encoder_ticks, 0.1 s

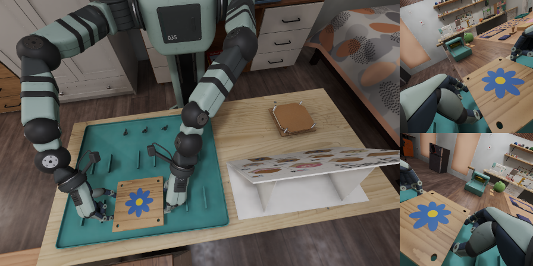R joints 99 40 58 62 22 -19 -42, 677 -255 69, -1 47 -89, 100 1 0, 30, tips 11 10 104, 13 69 105, 5 37 62, -9 34 55. L joints 97 -7 57 47 29 -3 -11, 675 -102 68, 1 -46 -89, -100 -2 0, 30, tips 12 -10 104, 12 -68 105, 5 -36 62, -9 -34 55. Torso joints 658. Base. Camera 795 10 619, -52 2 -85, 11 99 -4
3177,2509,2705,2751,2298,1828,1569,30,11,10,104,13,69,105,5,37,62,-9,34,55,3149,1969,2697,2579,2383,2018,1919,30,12,-10,104,12,-68,105,5,-36,62,-9,-34,55,658,0,0,2048

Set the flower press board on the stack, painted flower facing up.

3179,2512,2705,2760,2298,1831,1570,30,15,10,104,13,68,105,5,37,62,-9,34,55,3152,1969,2699,2584,2383,2020,1922,30,15,-10,105,12,-69,105,5,-36,62,-9,-34,55,658,0,0,2048
